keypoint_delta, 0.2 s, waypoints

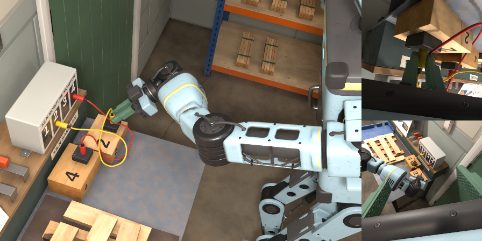R 191 567 1069, -71 50 -50, -69 -34 64, 110. L -80 1048 920, -76 59 -27, 33 -1 -94, 13. Base. Camera 1132, 8 75 66, 99 -11 0

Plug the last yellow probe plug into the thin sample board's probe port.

R500501500 L501500500496500512505500487 B500500500
